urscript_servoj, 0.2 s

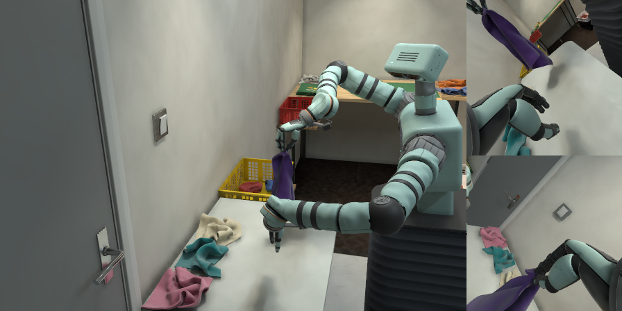R joints 120 33 -87 105 77 -75 110, 487 118 466, 28 14 -95, 86 40 31, 0, tips 10 25 104, 17 37 104, 6 39 106. L joints 35 81 -37 94 136 -68 -45, 459 355 240, 1 -4 -100, -34 94 -4, 32, tips 13 -17 104, 18 -61 105, 3 -62 105. Torso joints 243. Base. Camera 214 1523 997, 28 -89 -36, -96 -29 -3
servoj([2.0976, 0.5811, -1.5108, 1.8349, 1.3386, -1.3118, 1.9210]) # right
rq_move(255) # right
set_thumb([0.010, 0.025, 0.104]) # right
set_index([0.017, 0.037, 0.104]) # right
set_middle([0.006, 0.039, 0.106]) # right
servoj([0.6073, 1.4112, -0.6464, 1.6454, 2.3771, -1.1802, -0.7865]) # left
rq_move(154) # left
set_thumb([0.013, -0.017, 0.104]) # left
set_index([0.018, -0.061, 0.105]) # left
set_middle([0.003, -0.062, 0.105]) # left
set_torso([0.243])
set_base([0.000, 0.000, 0.0000])

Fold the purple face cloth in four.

rq_move(254) # right
set_thumb([0.015, 0.046, 0.097]) # right
set_index([0.016, 0.026, 0.098]) # right
set_middle([0.004, 0.031, 0.101]) # right
set_thumb([0.012, -0.017, 0.105]) # left
set_middle([0.004, -0.061, 0.105]) # left
set_base([0.000, 0.000, 0.0001])
